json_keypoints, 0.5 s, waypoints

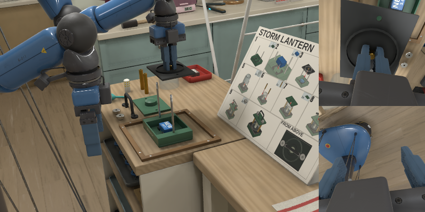R 312 -334 160, 1 -1 -100, 0 -100 1, 94. L 519 40 180, 0 0 -100, -97 -26 -1, 11. Base. Camera 404 -1068 539, 6 91 -40, 99 -10 -8
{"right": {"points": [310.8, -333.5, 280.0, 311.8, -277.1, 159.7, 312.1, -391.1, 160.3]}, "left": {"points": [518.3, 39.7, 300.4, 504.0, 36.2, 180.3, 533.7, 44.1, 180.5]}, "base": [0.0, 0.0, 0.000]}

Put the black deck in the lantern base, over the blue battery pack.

{"right": {"points": [310.7, -333.7, 279.9, 311.8, -277.2, 159.7, 312.1, -391.2, 160.2]}, "left": {"points": [487.2, -52.9, 293.8, 477.8, -55.3, 173.8, 497.1, -50.2, 173.8]}, "base": [0.0, -0.1, 0.000]}
